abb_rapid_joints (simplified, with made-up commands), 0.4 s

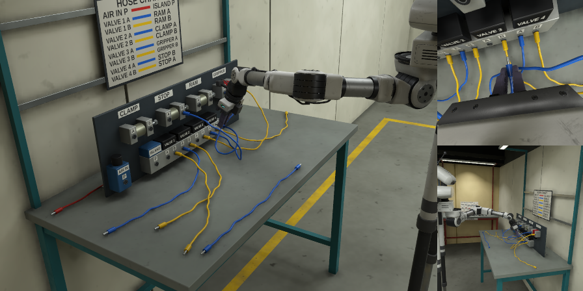R joints -55 99 99 87 -86 -60 -35, 895 116 127, 43 -1 -90, -2 -100 0, 12. Torso joints 663. Base. Camera -38 1476 769, 52 -75 -41, -83 -56 -4
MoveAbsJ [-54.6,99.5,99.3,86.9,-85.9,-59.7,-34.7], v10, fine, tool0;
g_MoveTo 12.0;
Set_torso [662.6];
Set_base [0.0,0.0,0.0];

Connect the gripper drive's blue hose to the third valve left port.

MoveAbsJ [-50.7,92.8,101.5,73.4,-85.2,-56.1,-25.1], v200, fine, tool0;
g_MoveTo 0.4;
Set_torso [664.6];
Set_base [0.1,0.0,0.0];
